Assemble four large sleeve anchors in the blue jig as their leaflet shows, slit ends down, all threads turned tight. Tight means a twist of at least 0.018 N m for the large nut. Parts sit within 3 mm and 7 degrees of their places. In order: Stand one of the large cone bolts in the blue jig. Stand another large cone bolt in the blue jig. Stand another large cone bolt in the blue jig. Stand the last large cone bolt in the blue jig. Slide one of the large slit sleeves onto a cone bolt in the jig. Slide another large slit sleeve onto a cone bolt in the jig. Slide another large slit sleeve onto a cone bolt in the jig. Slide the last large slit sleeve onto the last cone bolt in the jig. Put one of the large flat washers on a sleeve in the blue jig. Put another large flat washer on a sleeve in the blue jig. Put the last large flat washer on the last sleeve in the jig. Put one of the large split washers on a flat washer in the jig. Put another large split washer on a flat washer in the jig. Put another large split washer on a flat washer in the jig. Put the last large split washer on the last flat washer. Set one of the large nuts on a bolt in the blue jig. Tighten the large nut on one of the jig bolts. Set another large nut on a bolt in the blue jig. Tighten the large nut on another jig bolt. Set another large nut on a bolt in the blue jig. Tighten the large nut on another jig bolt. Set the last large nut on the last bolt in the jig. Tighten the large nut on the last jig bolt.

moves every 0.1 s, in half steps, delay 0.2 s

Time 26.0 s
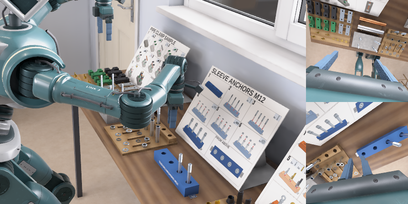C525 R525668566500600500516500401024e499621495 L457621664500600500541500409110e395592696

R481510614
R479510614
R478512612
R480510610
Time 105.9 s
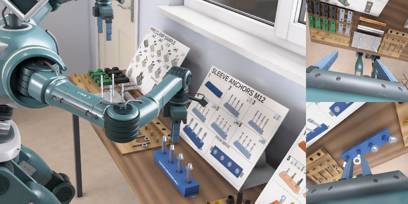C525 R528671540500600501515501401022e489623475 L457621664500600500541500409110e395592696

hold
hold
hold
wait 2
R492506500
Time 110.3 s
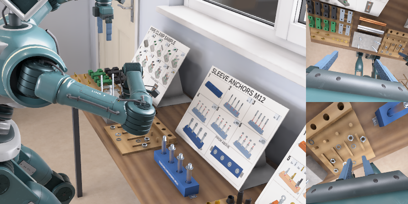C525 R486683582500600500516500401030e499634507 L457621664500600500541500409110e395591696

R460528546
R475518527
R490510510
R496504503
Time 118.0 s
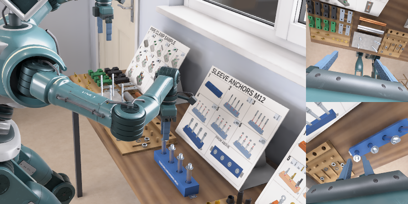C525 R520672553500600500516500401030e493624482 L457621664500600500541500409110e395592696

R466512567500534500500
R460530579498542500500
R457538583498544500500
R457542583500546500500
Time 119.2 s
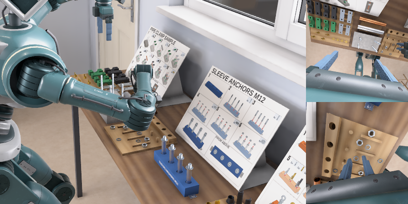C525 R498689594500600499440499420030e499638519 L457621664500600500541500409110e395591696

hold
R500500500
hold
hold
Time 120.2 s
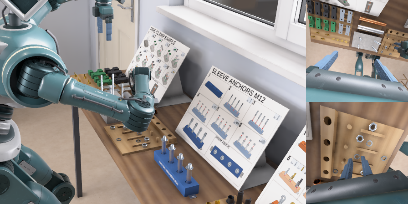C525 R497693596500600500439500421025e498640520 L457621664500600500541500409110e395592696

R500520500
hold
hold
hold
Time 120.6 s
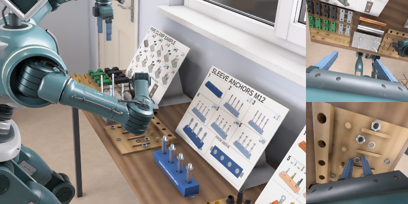C525 R497697596500600500439500421025e498642520 L457621664500600500541500409110e394592696

hold
R500500500500500498475
hold
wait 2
R500492500
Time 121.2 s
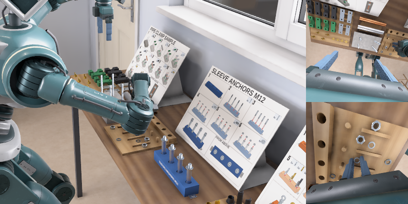C525 R497697596500600500439500421018e498642520 L457621664500600500541500409110e395592696

R500480500
R503458495500494502500
R507434484500486502500
R518422466500480500500
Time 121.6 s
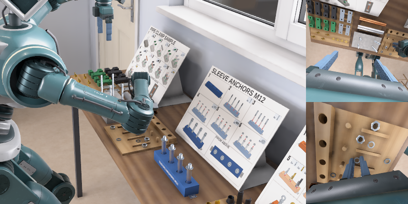C525 R497694596500600500439500421018e498640519 L457621664500600500541500409110e395592696

R530426442500478500500
R541438423500476502500
R545452412500474502500
R546466408498476500500
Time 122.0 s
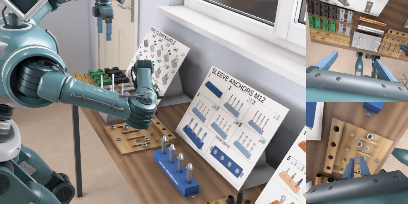C525 R502679586501600501451501413018e500631509 L457621664500600500541500409110e394592696

R549474403500476500500
R549480401500476500500
R549486401500474500500
R549490401500474500500
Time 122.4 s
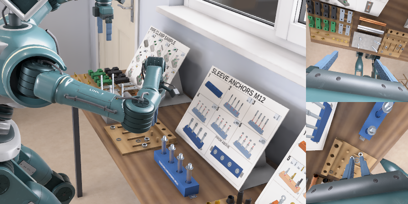C525 R512672567500600501468501405018e497626491 L457621664500600500541500409110e394592696

R551492401500476500500
R550496399498476500500
R549498401498476500500
R549500401500474500500
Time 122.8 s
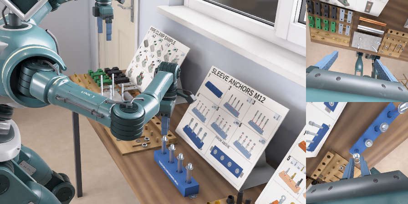C525 R523670547500600501486501401018e490623477 L457621664500600500541500409110e394592696

R549502401500474500500
R549506403500476500500
R544506410500478500500
R535506426500482500500
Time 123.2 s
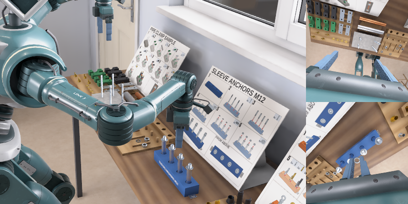C525 R533671526500600500504500400018e484621468 L457621664500600500541500409110e394592696

R525504449500486498500
R515502473
R506500489
hold
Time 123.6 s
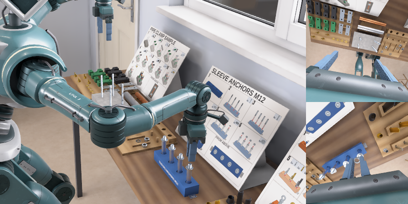C525 R541672513500600500516500401018e482620465 L457621664500600500541500409110e394592696

hold
hold
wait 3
R492506500
R486510499
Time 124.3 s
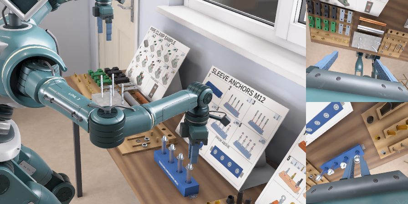C525 R541672512500600500516500401018e482620465 L457621664500600500541500409110e395592696

R489512498
R498510498
R500512498
R500510500
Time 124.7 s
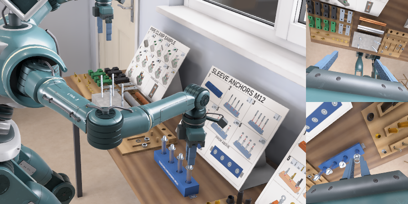C525 R539674512500600500516500401018e481621464 L457621664500600500541500409110e395592696

R500506500
R500502500
hold
hold
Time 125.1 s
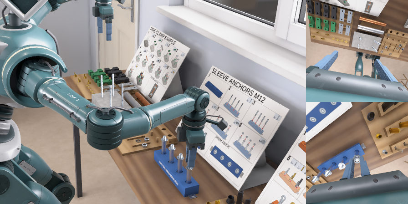C525 R539675512500600500516500401018e481621464 L457621664500600500541500409110e395592696

R500506500
R500510500500498500500
R500514500
R500512500
hold
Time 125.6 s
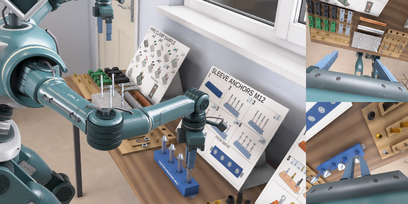C525 R539677512500600500517500401018e480621464 L457621664500600500541500409110e395592696

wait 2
R500502500
hold
R500502500
R500502500
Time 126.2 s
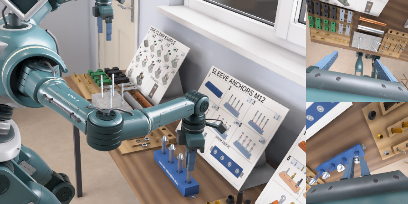C525 R539678512500600500517500401018e480622464 L457621664500600500541500409110e395592696

hold
hold
R500502500500500500513
hold
hold
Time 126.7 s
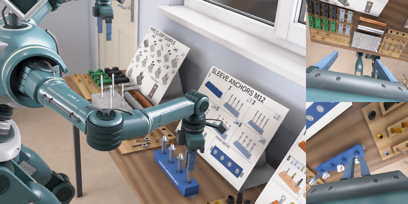C525 R539678512500600500517500401020e480622464 L457621664500600500541500409110e395592696

hold
R500492500
R500478500
R498460502
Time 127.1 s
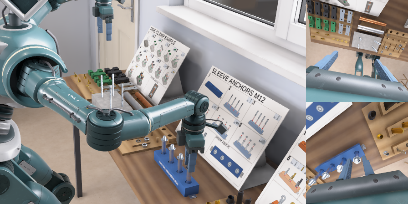C525 R539678512500600500517500401031e480622464 L457621664500600500541500409110e395592696

R497448505
R485452519
R464474545
R444498569
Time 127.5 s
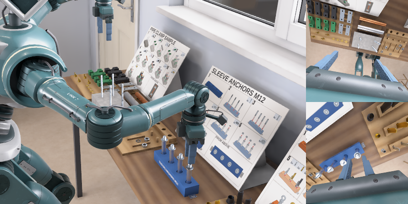C525 R538669513501600500516500401031e481620464 L457621664500600500541500409110e395592696

R434510582e510502510
R430516584e515502515
R429520587500500502500
R429522587
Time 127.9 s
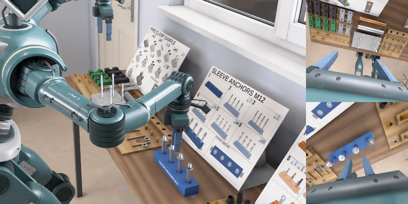C525 R524670529501600500517500401031e483620466 L457621664500600500541500409110e395592696

R429526587
R429526587500500500500
R429526587
R431528586
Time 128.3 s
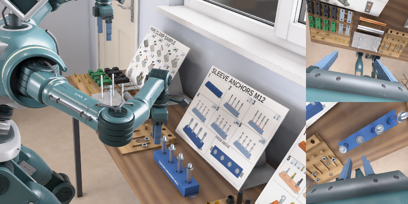C525 R509674547500600500516500401031e488624474 L457621664500600500541500409110e395592696

R431530586
R430530584
R428532585
R432534582500500500500
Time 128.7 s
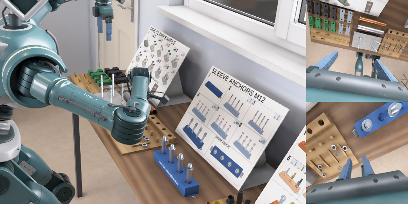C525 R494680564500600500516500401031e495631489 L457621664500600500541500409110e395592696

R435536579
R449532562
R465526541500500500500
R482518522
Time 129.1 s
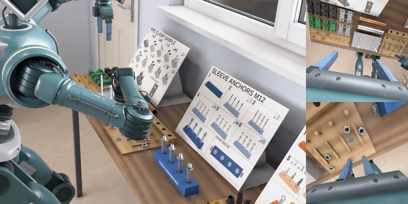C525 R480687580500600500516500401031e498638506 L457621664500600500541500409110e395592696

hold
R498502502
hold
hold
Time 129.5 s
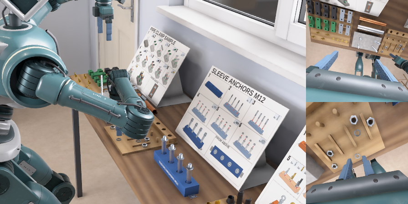C525 R478690582500600500516500401031e498640510 L457621664500600500541500409110e395592696

hold
R500506500500498500495
R500516498
R500528498
R502534498
R500528498
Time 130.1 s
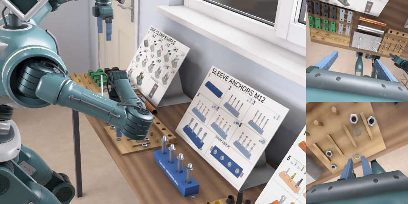C525 R478693582500600500517500401026e497641509 L457621664500600500541500409110e395592696

R500518500
R500508500
hold
hold
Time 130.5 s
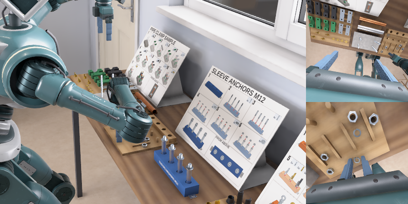C525 R478697582500600500517500401026e497643509 L457621664500600500541500409110e395592696

hold
R500500500500500500474
hold
hold
hold
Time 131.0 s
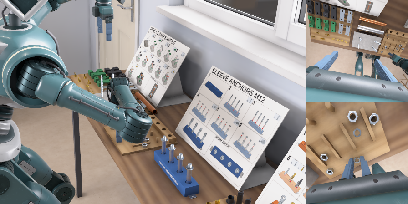C525 R478697582500600500517500401018e497643509 L457621664500600500541500409110e395592696

R500494500
R500482500
R509464492
R522448478
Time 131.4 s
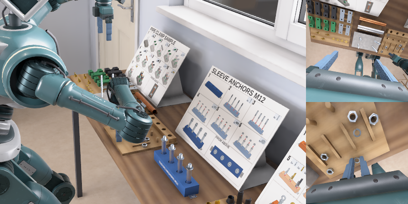C525 R478695582500600500517500401018e497642509 L457621664500600500541500409110e395592696

R541442460
R556444443
R563450433
R566454431
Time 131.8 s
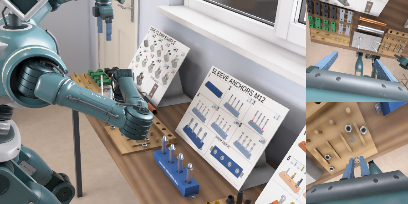C525 R486685575500600500517500401018e498635500 L457621664500600500541500409110e395592696

R568460428500502500500
R570466428
R572468428
R574470425500500500500
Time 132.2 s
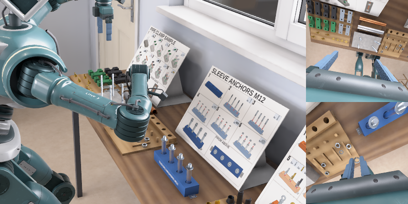C525 R500676560500600500516500401018e494628485 L457621664500600500541500409110e395592696

R570474426
R572476426
R572480426500500500500
R573484423
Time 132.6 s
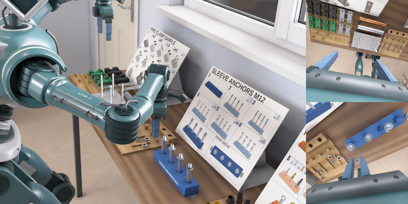C525 R516670545500600500517500401018e489623474 L457621664500600500541500409110e395592696

R570492426
R564502431
R549512448
R531520468
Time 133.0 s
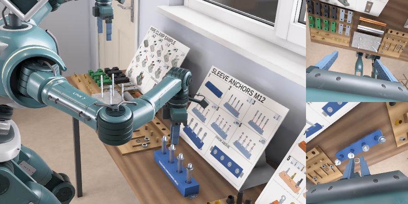C525 R530668530500600500517500401018e486621469 L457621664500600500541500409110e395592696

R514518487
R503510495
hold
hold
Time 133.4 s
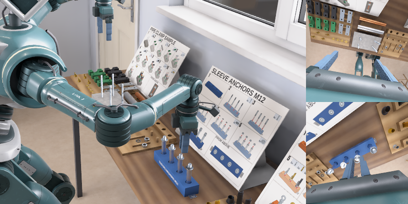C525 R535672526500600500517500401018e485622469 L457621664500600500541500409110e395592696

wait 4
R494506499
R487510498
R489512498
R496510499
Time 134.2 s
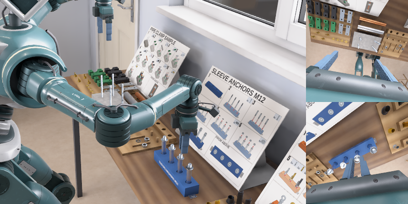C525 R534672526500600500516500401018e484622468 L457621664500600500541500409110e395592696

R500510500
R500510500
hold
hold
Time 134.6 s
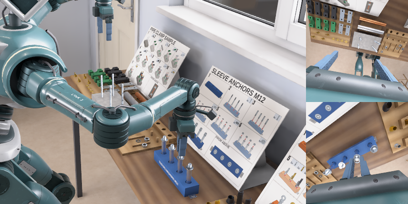C525 R533675525500600500516500401018e484622468 L457621664500600500541500409110e395592696

hold
R500506500
R500510500
R500514500
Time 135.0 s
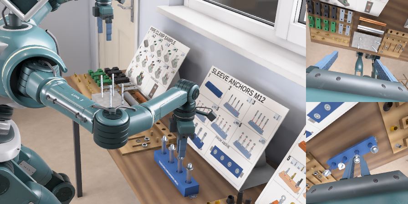C525 R533675525500600500517500401018e484623468 L457621664500600500541500409110e395592696

R500512500
hold
hold
R500500500
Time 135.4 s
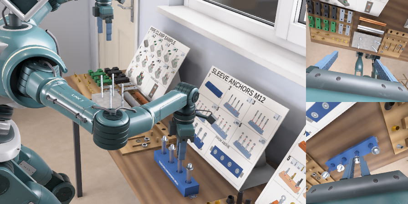C525 R533678525500600500517500401018e484623468 L457621664500600500541500409110e395592696

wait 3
R500502500
hold
hold
R500502500
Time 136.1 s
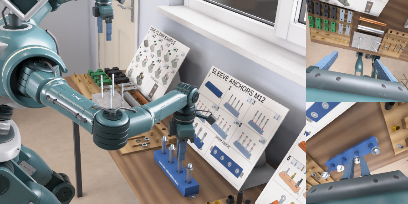C525 R533678525500600500517500401018e484623468 L457621664500600500541500409110e395592696

hold
R500502500500500500513
hold
hold
hold
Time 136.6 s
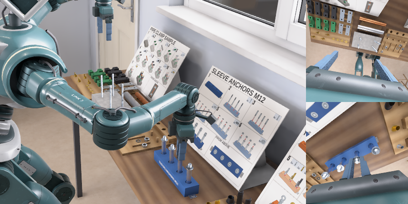C525 R533678525500600500517500401028e484623468 L457621664500600500541500409110e395592696

R500492500
R500480500
R500462502e502484500
R498448502e504480501
